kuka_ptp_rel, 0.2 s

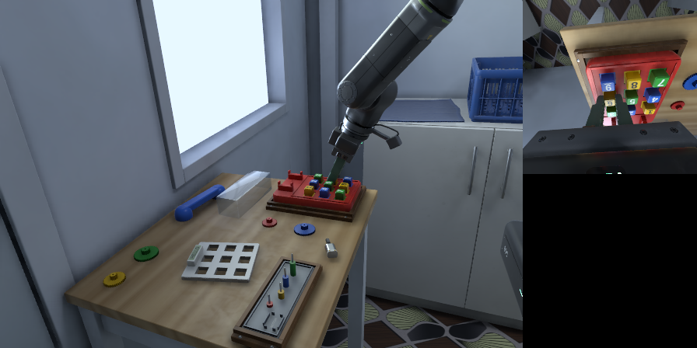R joints 17 37 101 14 20 -24, 523 -188 53, 39 -3 -92, 8 100 0, 18. Torso joints 377. Camera 372 647 430, 35 -85 -39, -94 -34 -8

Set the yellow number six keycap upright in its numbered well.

GRIP(32.9)
